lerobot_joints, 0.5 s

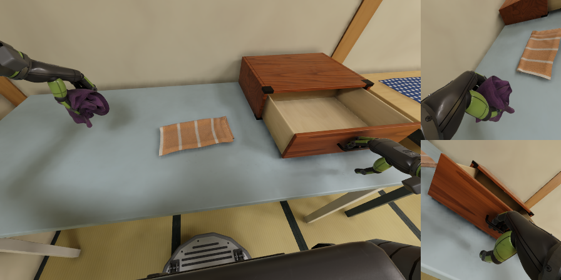R joints 107 132 -107 123 90 -37 -13, 303 -513 57, 34 1 -94, 94 -1 34, 59, tips 15 9 124, 21 82 125, 4 85 126, -13 84 122, -27 86 110. L joints 83 61 -54 96 88 -83 2, 513 301 201, 0 0 -100, -86 51 0, 37, tips 20 -20 125, 21 -72 125, 4 -72 125, -13 -72 122, -27 -74 109. Torso joints 261. Base. Head -8 49. Camera 97 -11 467, 65 -9 -76, -14 -99 0
{"right_j1.pos": 107.5, "right_j2.pos": 132.3, "right_j3.pos": -107.1, "right_j4.pos": 122.6, "right_j5.pos": 89.7, "right_j6.pos": -36.8, "right_j7.pos": -13.5, "right_grip.pos": 62, "right_thumb_x.pos": 14.9, "right_thumb_y.pos": 9.2, "right_thumb_z.pos": 124.3, "right_index_x.pos": 21.1, "right_index_y.pos": 81.7, "right_index_z.pos": 124.9, "right_middle_x.pos": 4.2, "right_middle_y.pos": 85.3, "right_middle_z.pos": 125.6, "right_ring_x.pos": -12.5, "right_ring_y.pos": 84.1, "right_ring_z.pos": 121.6, "right_little_x.pos": -27.5, "right_little_y.pos": 85.6, "right_little_z.pos": 109.6, "left_j1.pos": 83.2, "left_j2.pos": 61.3, "left_j3.pos": -54.4, "left_j4.pos": 95.6, "left_j5.pos": 87.9, "left_j6.pos": -82.9, "left_j7.pos": 2.2, "left_grip.pos": 38, "left_thumb_x.pos": 20.2, "left_thumb_y.pos": -20.2, "left_thumb_z.pos": 124.6, "left_index_x.pos": 21.2, "left_index_y.pos": -71.8, "left_index_z.pos": 125.2, "left_middle_x.pos": 4.0, "left_middle_y.pos": -71.6, "left_middle_z.pos": 125.4, "left_ring_x.pos": -12.6, "left_ring_y.pos": -71.8, "left_ring_z.pos": 121.7, "left_little_x.pos": -27.4, "left_little_y.pos": -74.1, "left_little_z.pos": 109.0, "t1.pos": 260.9, "forward.pos": 0.0, "left.pos": 0.0, "turn_left.pos": 0.0, "pan.pos": -8.0, "tilt.pos": 49.1}

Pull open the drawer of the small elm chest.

{"right_j1.pos": 107.3, "right_j2.pos": 132.6, "right_j3.pos": -107.2, "right_j4.pos": 122.8, "right_j5.pos": 89.6, "right_j6.pos": -36.9, "right_j7.pos": -13.1, "right_grip.pos": 63, "right_thumb_x.pos": 15.0, "right_thumb_y.pos": 8.8, "right_thumb_z.pos": 124.0, "right_index_x.pos": 21.1, "right_index_y.pos": 84.6, "right_index_z.pos": 125.3, "right_middle_x.pos": 3.7, "right_middle_y.pos": 84.5, "right_middle_z.pos": 125.0, "right_ring_x.pos": -12.6, "right_ring_y.pos": 84.4, "right_ring_z.pos": 121.6, "right_little_x.pos": -25.6, "right_little_y.pos": 81.4, "right_little_z.pos": 109.5, "left_j1.pos": 83.3, "left_j2.pos": 61.5, "left_j3.pos": -54.2, "left_j4.pos": 96.0, "left_j5.pos": 88.0, "left_j6.pos": -83.1, "left_j7.pos": 2.4, "left_grip.pos": 36, "left_thumb_x.pos": 19.7, "left_thumb_y.pos": -21.3, "left_thumb_z.pos": 124.2, "left_index_x.pos": 21.2, "left_index_y.pos": -71.9, "left_index_z.pos": 125.3, "left_middle_x.pos": 4.1, "left_middle_y.pos": -71.0, "left_middle_z.pos": 124.8, "left_ring_x.pos": -13.0, "left_ring_y.pos": -71.9, "left_ring_z.pos": 122.3, "left_little_x.pos": -27.3, "left_little_y.pos": -74.0, "left_little_z.pos": 109.0, "t1.pos": 260.8, "forward.pos": 0.1, "left.pos": 0.0, "turn_left.pos": 0.0, "pan.pos": -8.0, "tilt.pos": 49.0}
